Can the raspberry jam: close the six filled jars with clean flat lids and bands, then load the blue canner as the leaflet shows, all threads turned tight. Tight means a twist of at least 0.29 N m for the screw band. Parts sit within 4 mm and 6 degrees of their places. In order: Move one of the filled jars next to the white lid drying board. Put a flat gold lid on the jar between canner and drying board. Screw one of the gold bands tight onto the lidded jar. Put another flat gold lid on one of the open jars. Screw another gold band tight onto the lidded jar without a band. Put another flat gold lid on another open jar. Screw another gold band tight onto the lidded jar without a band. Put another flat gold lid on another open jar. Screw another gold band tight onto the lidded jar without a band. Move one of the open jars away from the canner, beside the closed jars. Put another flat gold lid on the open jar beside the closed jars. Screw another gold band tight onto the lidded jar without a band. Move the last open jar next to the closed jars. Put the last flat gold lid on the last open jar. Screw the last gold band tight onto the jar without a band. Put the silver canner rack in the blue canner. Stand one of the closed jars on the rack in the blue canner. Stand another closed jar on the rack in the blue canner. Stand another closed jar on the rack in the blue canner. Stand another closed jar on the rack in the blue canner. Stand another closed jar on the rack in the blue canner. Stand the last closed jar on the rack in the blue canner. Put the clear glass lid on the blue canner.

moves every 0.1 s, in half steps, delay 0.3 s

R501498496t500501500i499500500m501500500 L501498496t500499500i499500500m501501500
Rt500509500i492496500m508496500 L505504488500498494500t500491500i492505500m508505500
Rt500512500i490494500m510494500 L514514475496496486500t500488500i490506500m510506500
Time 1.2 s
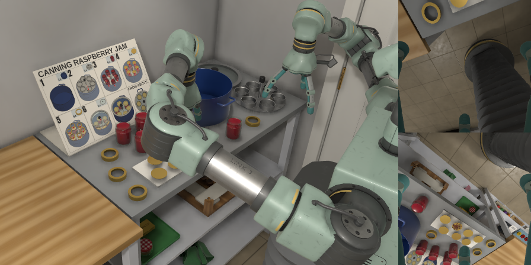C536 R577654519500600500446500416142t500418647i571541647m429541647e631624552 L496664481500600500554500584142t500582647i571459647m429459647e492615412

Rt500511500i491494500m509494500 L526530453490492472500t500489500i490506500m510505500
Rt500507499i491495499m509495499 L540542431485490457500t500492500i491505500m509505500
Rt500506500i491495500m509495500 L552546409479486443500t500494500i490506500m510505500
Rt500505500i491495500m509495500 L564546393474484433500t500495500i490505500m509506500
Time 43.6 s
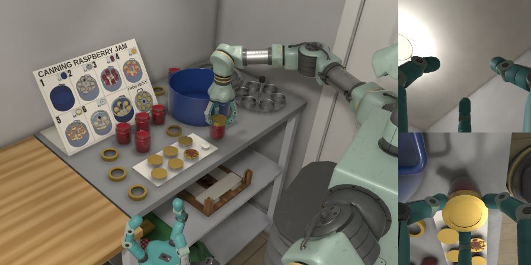C536 R528708564501600500521500402052t500467646i528518646m469518646e595637547 L493632370500400500543500590072t500544646i538478647m462478647e506659309

Rt500499500i501500500m499500500
Rt500498500i501501500m498501500
Rt500497500i502502500m497502500
Rt500495500i505504500m496503500
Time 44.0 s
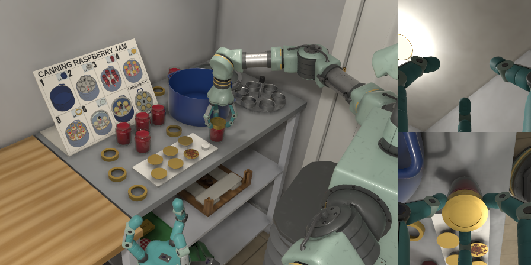C536 R527710564500600500520500402056t500465646i530518647m468519646e595639546 L493632370500400500543500590072t500544646i538478647m462478647e506659309

Rt500492500i508504500m494503500
Ri506503500m496502500
hold
Ri501500500
hold
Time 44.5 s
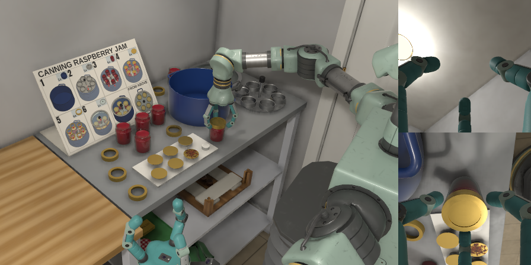C536 R527710564500600500520500402066t500460646i535521647m464521646e595639546 L493632370500400500543500590072t500544646i538478647m462478647e506659309

hold
R501482499
R500468497
R494454489
R483452480
R464458459
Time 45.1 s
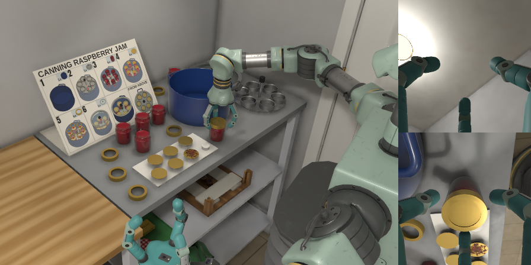C536 R527710564500600500520500402072t500456646i538522647m462522646e595638546 L493632370500400500543500590072t500544646i538478647m462478647e506659309

R446470443499500501500
R445482442
R456492453
R477496471
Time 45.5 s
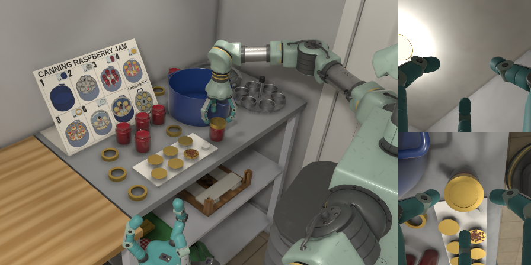C536 R524702560500600500521500402072t500456646i538522647m462522646e593634545 L493632370501400500543500590072t500544646i538478647m462478647e506659309

hold
hold
R503498500
hold
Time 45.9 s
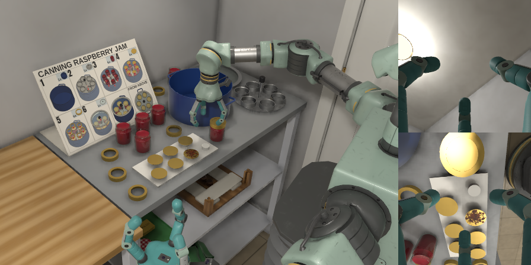C536 R515700552500600500520500402072t500456646i538522647m462522646e585633542 L492632370500400500543500590072t500544646i538478647m462478647e506659309

hold
B503495507
B507486518
B512476531
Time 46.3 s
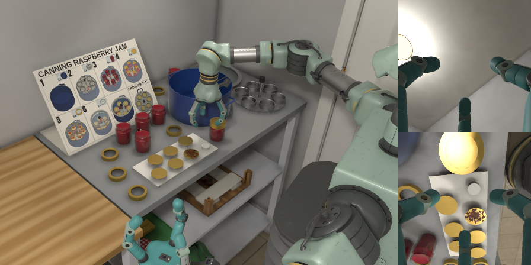C536 R515700551500600499520500402072t500456646i538522647m462522646e585633541 L493632370500400500543500590072t500544646i538478647m462478647e506659309

B518468543
B523460553
B526453562
B529448569
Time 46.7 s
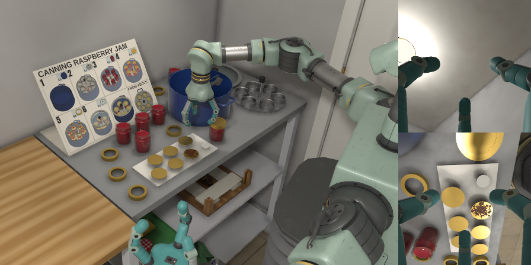C536 R504700553499600500529500404072t500456646i538522647m462522646e575634549 L498632370501400500535500594072t500544646i538478647m462478647e515659311

B532445574
B534444576
B534444576
B532445574
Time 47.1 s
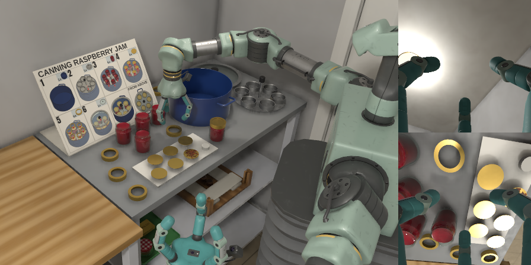C536 R482700555500600499545500411072t500456646i538522647m462522646e556634561 L507632374501400500519500598072t500544646i538478647m462478647e532659316

B530449570
B527454563
B522460554
B517467543
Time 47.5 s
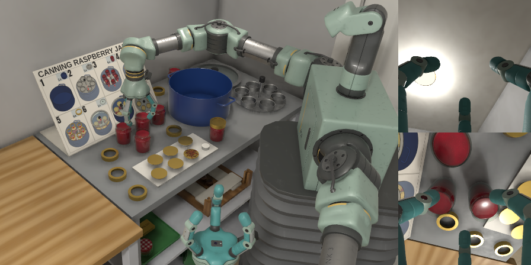C536 R452701551500600499564499423072t500456646i538522647m462522646e523633573 L517632380500400500496500600072t500544646i538478647m462478647e555659330

B513476532
B508486519
hold
hold
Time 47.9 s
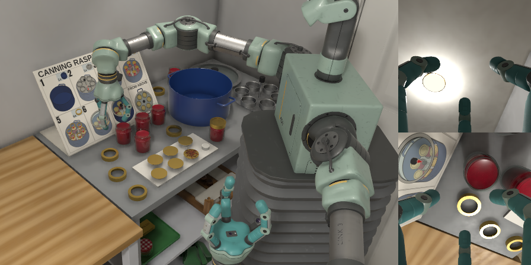C536 R433701544500600499575499434072t500456646i538522647m462522646e495633578 L524632386500400500480500598072t500544646i538478647m462478647e572659344

hold
hold
hold
hold
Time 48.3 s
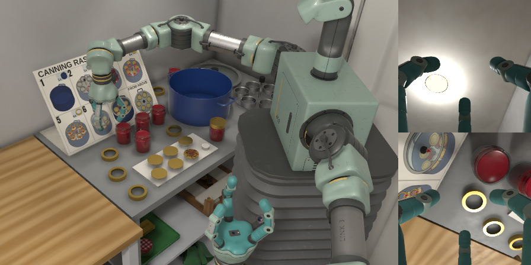C536 R431700542500600499576500435072t500456646i538522647m462522646e493633578 L525632385501400500479500598072t500544646i538478647m462478647e573659345

hold
hold
hold
R504488501t500505501i496497500m504497501
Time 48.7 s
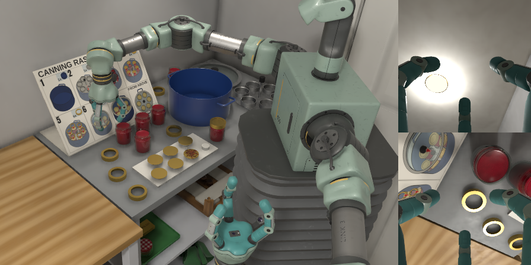C536 R431701543500600499576499435072t500456646i538522647m462522646e493633577 L525632385500400500479500598072t500544646i538478647m462478647e573659345

R506482500
R518480495500494500500t500504500i496498500m504497500
R536486487500486500500t500505499i493496499m506497499
R568492472500470500500t500501500i499500500m501500500
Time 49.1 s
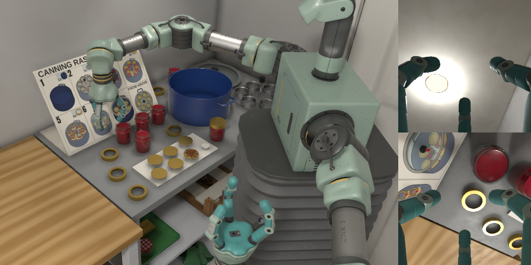C536 R431700542500600499576500435067t500459647i536521647m464521647e493633578 L525632385500400500479500598072t500544646i538478647m462478647e573659345

R597498461500454500500
R621506450500432500500i502501500
R630516445500418500500t500499500
R633532442500410500500
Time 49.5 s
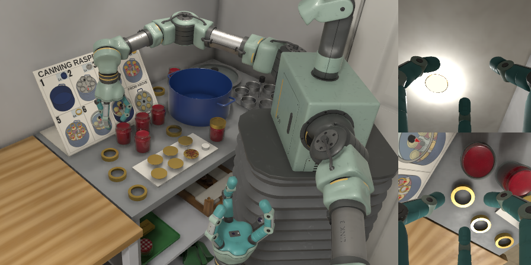C536 R439698539500600500583500445058t500463646i532518646m468519647e495631581 L525632385500400500479500598072t500544646i538478647m462478647e573659345

R626548447500412500500
R604564456500424497500
R576572469500440497500
R546566482500460497500
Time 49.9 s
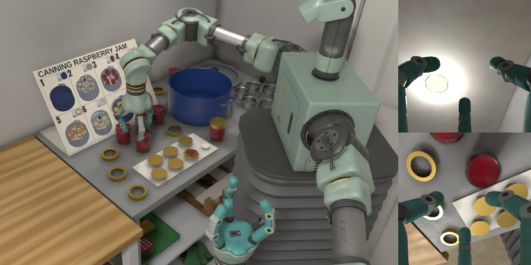C536 R462702528499600500600501492061t500462647i533519646m467519647e498631588 L525632385501400500479500598072t500544646i538478647m462478647e573659345

R524554492499474499500
R510532498
hold
hold
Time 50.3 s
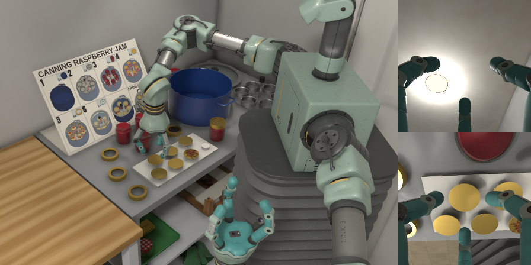C536 R475715523500600500596500529061t500462647i533519646m467519647e497638587 L525632385500400500479500598072t500544646i538478647m462478647e573659345

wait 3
R500498503
R499498501
hold
hold
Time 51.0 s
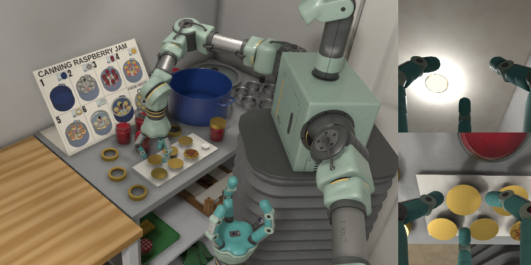C536 R475717522500600500595500531061t500462647i533519646m467519647e497639587 L525632385500400500479500598072t500544646i538478647m462478647e573659345

hold
R503510503
R502522504
R502528504
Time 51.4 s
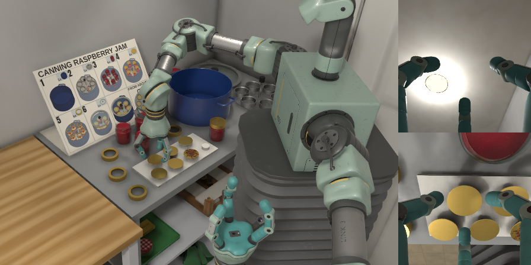C536 R475717522500600500595500530061t500462647i533519646m467519647e497639586 L525632385500400500479500598072t500544646i538478647m462478647e573659345

R500522503
R501514501
R503508503t500504500i497498500m504497500
Rt500505500i496498500m505497500
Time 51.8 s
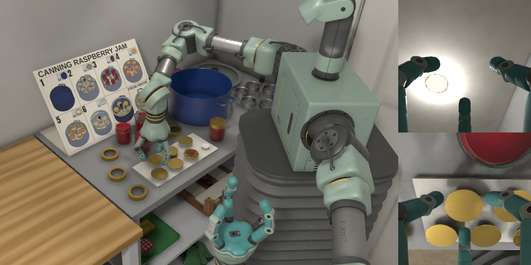C536 R475722523500600500595500530061t500462647i533519646m467519647e497642586 L525632385500400500479500598072t500544646i538478647m462478647e573659345

Rt500505500i496498500m505497500
R501498501t500505500i496498500m505497500
Rt500505500i496498500m505497500
Rt500501500i498499500m503499499
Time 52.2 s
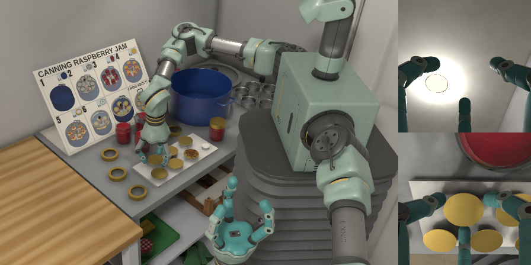C536 R475723523500600500595500530052t500466647i530517646m471517647e497643586 L525632385500400500479500598072t500544646i538478647m462478647e573659345

R501494501t500501499
R501480501i499499499
R499460504500498500500m501499499
R492430512500492500500
R480408525500484500500
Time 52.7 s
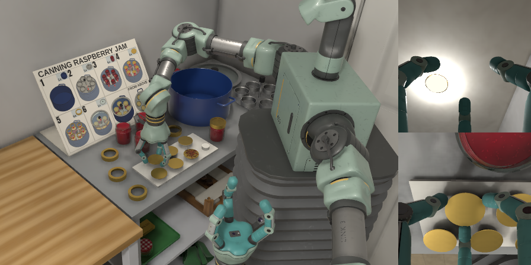C536 R475723523500600500595500530050t500467647i529517647m472516647e497642586 L525632385500400500479500598072t500544646i538478647m462478647e573659345

R460394542500476500500
R442392558500470500500
R429400573500466500500
R419412581500464500500
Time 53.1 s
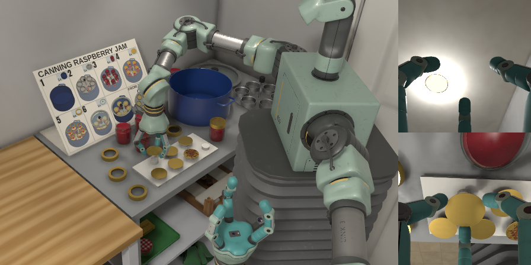C536 R472710525500600500593500537051t500467646i529517646m472517647e499633589 L525632385500400500479500598072t500544646i538478647m462478647e573659345

R414428587500466500500
R414442587501468501500
R425462575501476501500
R444482557501484501500
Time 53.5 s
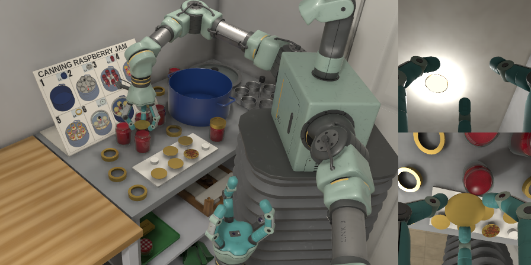C536 R461695536500600500585500553050t500467646i529517646m472517647e502624592 L525632385500400500479500598072t500544646i538478647m462478647e573659345

R464498537501490501500
R480508522
hold
hold
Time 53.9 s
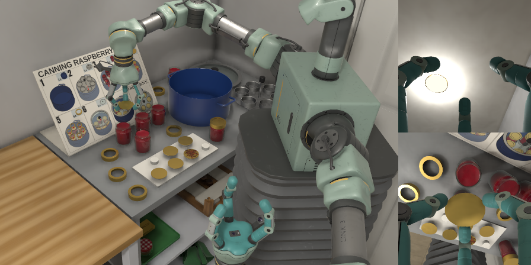C536 R447687550500600500576500565051t500467646i529517646m472517647e503620592 L525632385500400500479500598072t500544646i538478647m462478647e573659345

hold
hold
hold
R501510501
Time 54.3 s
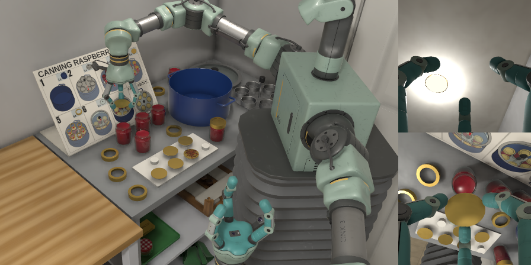C536 R444688553500600500574500567051t500467646i529517646m472517646e502621592 L525632385500400500479500598072t500544646i538478647m462478647e573659345

R501526501
R501548501
R503566500
R503572500
R503568500
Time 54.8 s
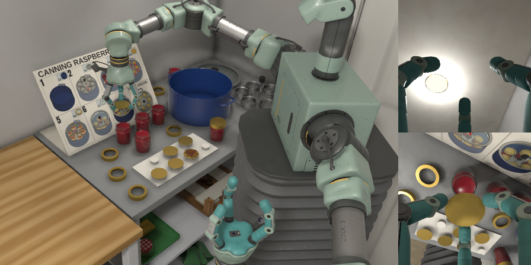C536 R444691552500600500574500567051t500467646i529517646m472517647e502623592 L525632385500400500479500598072t500544646i538478647m462478647e573659345

R501552501
R503536500
R503522500
R503516500
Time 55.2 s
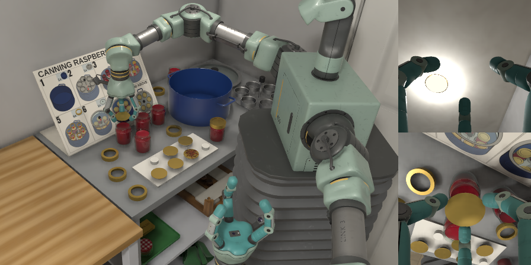C536 R444703552500600501574500567051t500467646i529517646m472517646e501629591 L525632385500400500479500598072t500544646i538478647m462478647e573659345

R501510501
R503506503t500501500
Ri499500500m501500500
Rt500499500i501500500m499500500
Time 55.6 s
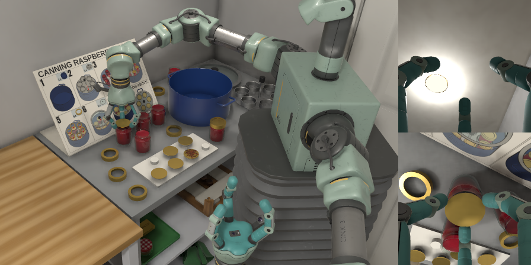C536 R444709552500600500574500567051t500467646i529517646m472517647e500633591 L525632385500400500479500598072t500544646i538478647m462478647e573659345

Rt500498500i502501500m498501500
Rt500496500i503502500m497502500
Rt500496500i503502500m496502500
Ri502501500
Rm498501500
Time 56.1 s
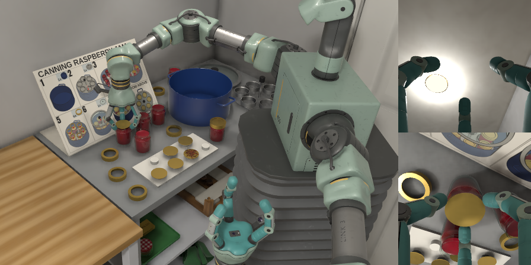C536 R444710552500600500574500567053t500466647i530517646m471517647e500633591 L525632385500400500479500598072t500544646i538478647m462478647e573659345

Rt500499500
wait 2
R501484501t500496500i503502500m497502500
R503472497500496500500
R502462483499486499500
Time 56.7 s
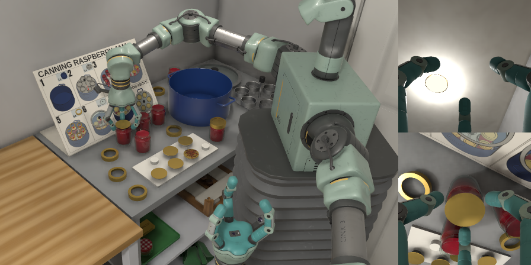C536 R444710552500600500574500567061t500462647i533519646m467519647e500633591 L525632385500400500479500598072t500544646i538478647m462478647e573659345

R504464463499472499500
R505474432500448500500
R507486409500426500500m499500500
R507496399500412500500
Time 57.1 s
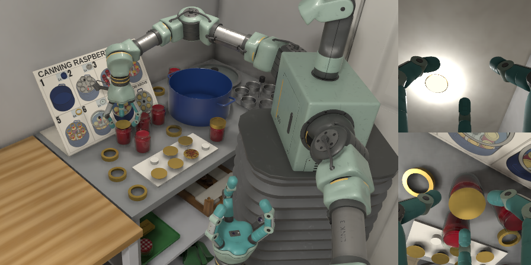C536 R444705551500600500571500571067t500458647i536521646m465521647e500631591 L525632385500400500479500598072t500544646i538478647m462478647e573659345

R508502402500408500500
R506508406499406501500
R508514410497404500500
R507522412499404499500
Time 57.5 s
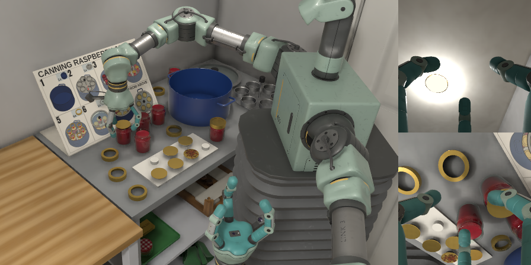C536 R444703532500600500525500597068t500458647i536521646m464521647e494628580 L525632385500400500479500598072t500544646i538478647m462478647e573659345

R507534415500406500500
R506550422500414500500
R507560436500424500500
R505558459499444501500
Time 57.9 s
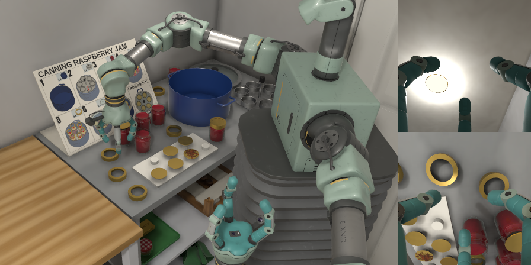C536 R445707516500600500466500594068t500458647i536521646m464521647e490629567 L525632385501400500479500598072t500544646i538478647m462478647e573659345

R503548479499462501500
R503528494
R503512500
R503502503500498500500
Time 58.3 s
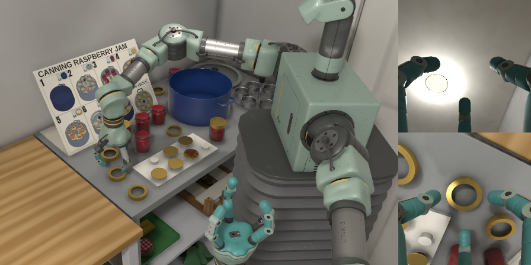C536 R445718507500600500433500574068t500458647i536521646m464521647e487636559 L525632385500400500479500598072t500544646i538478647m462478647e573659345

hold
hold
R503512503
R502526504
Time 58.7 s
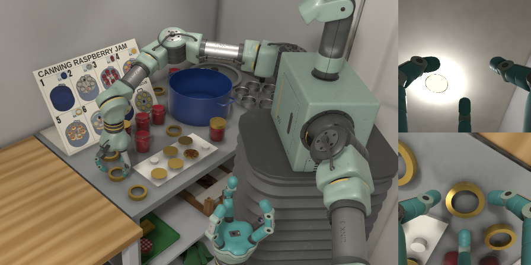C536 R445720506500600500430500572068t500458647i536521646m464521647e487637559 L525632385500400500479500598072t500544646i538478647m462478647e573659345

R502532504
R500526503
R503516503
R503510503m501500500
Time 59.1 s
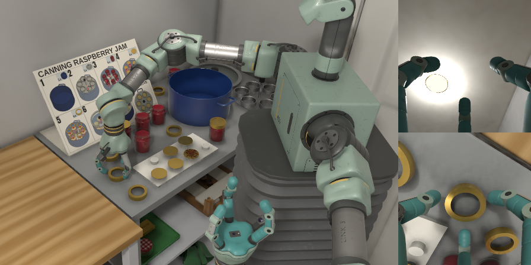C536 R445723506501600500430500572068t500458647i536521646m464521647e487638558 L525632385500400500479500598072t500544646i538478647m462478647e573659345

Rt500504499i495497499m505497499
Rt500503500i497498500m503498500
Rt500505500i496498500m504498500
Rt500504501i497498501m504498501
